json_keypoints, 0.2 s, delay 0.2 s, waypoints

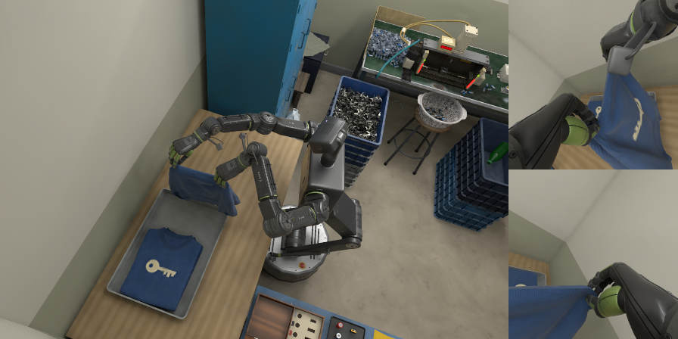R 679 165 1221, 37 38 -85, 59 61 53, 1, tips 18 43 122, 25 61 127, 4 58 127, -13 50 121, -28 52 110. L 473 204 1222, 14 7 -99, -86 -49 -16, 0, tips 17 -47 122, 17 -60 126, 4 -55 125, -13 -51 121, -27 -52 109. Base. Camera 344 938 2490, 0 -54 -84, -98 -15 9
{"right": {"points": [635.3, 119.6, 1323.1, 673.2, 158.6, 1215.6, 685.7, 171.6, 1226.9], "thumb": [17.6, 43.3, 122.4], "index": [24.6, 60.9, 126.6], "middle": [4.3, 58.3, 126.9], "ring": [-12.8, 49.9, 121.4], "little": [-27.9, 52.4, 109.6]}, "left": {"points": [456.5, 195.2, 1340.8, 464.4, 199.1, 1220.7, 481.6, 208.8, 1223.8], "thumb": [17.0, -46.5, 122.1], "index": [16.6, -60.3, 126.2], "middle": [4.3, -55.4, 125.1], "ring": [-12.8, -50.7, 121.4], "little": [-27.4, -52.4, 109.4]}, "base": [0.0, 0.0, 0.000]}

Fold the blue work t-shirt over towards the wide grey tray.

{"right": {"points": [634.8, 121.6, 1324.5, 673.6, 161.0, 1217.5, 685.4, 173.2, 1228.2], "thumb": [19.3, 69.4, 108.9], "index": [20.1, 39.8, 117.3], "middle": [4.1, 45.4, 120.7], "ring": [-12.7, 50.7, 121.4], "little": [-27.7, 53.3, 109.6]}, "left": {"points": [455.5, 195.6, 1342.0, 463.5, 199.7, 1221.9, 480.7, 209.4, 1225.1], "thumb": [18.9, -70.5, 108.5], "index": [19.5, -38.4, 117.6], "middle": [4.5, -47.5, 121.1], "ring": [-12.8, -50.6, 121.4], "little": [-27.3, -52.4, 109.4]}, "base": [1.6, 6.6, 0.001]}
